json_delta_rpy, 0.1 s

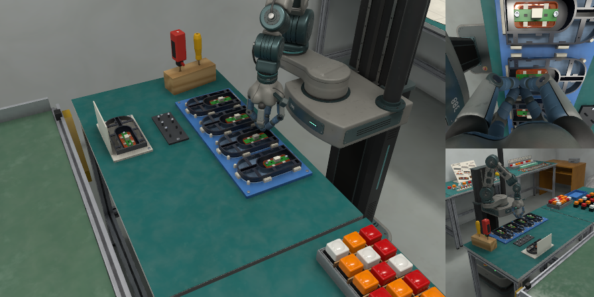R 288 -4 867, 1 0 -100, 68 -73 1, 7, tips 0 -13 157, 13 0 157, 0 12 157, -13 0 157. Base. Camera 936 941 1675, -37 -69 -62, -88 47 -1

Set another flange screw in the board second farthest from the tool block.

{"arm": {"position": {"x": -0.9, "y": 0.5, "z": -1.7}, "grip": 0.02}}
